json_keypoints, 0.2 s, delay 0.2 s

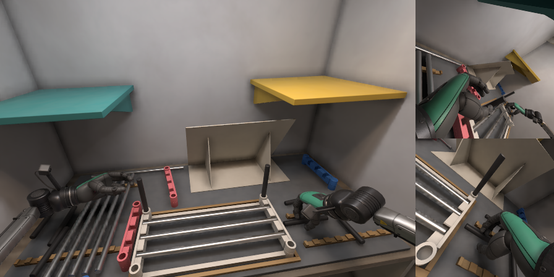R 600 -74 43, 7 4 -100, 86 51 8, 24, tips 15 27 124, 23 67 126, 7 66 125, -10 40 66, -22 39 60. L 438 452 155, 18 -98 0, -98 -18 8, 27, tips 15 -26 125, 24 -68 125, 6 -68 126, -10 -40 66, -21 -39 59. Base. Head 22 23. Camera 116 36 533, 83 35 -44, 38 -93 -2
{"right": {"points": [591.7, -78.1, 162.1, 581.3, -84.8, 40.7, 619.5, -62.3, 44.4], "thumb": [14.9, 27.1, 124.2], "index": [23.5, 66.6, 125.7], "middle": [6.7, 66.5, 125.0], "ring": [-9.8, 40.1, 65.9], "little": [-21.5, 38.7, 59.9]}, "left": {"points": [416.3, 570.5, 154.6, 415.0, 448.3, 156.6, 460.9, 456.7, 152.9], "thumb": [14.8, -26.0, 124.6], "index": [23.7, -67.7, 125.1], "middle": [6.4, -67.9, 125.6], "ring": [-9.6, -40.3, 66.2], "little": [-21.1, -39.1, 59.4]}, "base": [0.0, 0.0, 0.000], "head": [0.389, 0.398]}

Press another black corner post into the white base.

{"right": {"points": [590.3, -78.7, 152.3, 580.1, -85.2, 30.8, 618.2, -62.6, 34.6], "thumb": [15.1, 26.6, 124.2], "index": [23.5, 66.1, 125.7], "middle": [6.8, 66.4, 125.0], "ring": [-9.9, 39.9, 66.5], "little": [-21.3, 38.7, 60.0]}, "left": {"points": [416.1, 570.2, 155.1, 414.8, 447.9, 157.1, 460.9, 456.4, 153.4], "thumb": [14.7, -26.1, 124.6], "index": [23.6, -68.0, 125.1], "middle": [6.3, -68.5, 125.7], "ring": [-9.7, -40.0, 65.8], "little": [-20.9, -39.0, 59.4]}, "base": [0.1, -0.1, 0.000]}
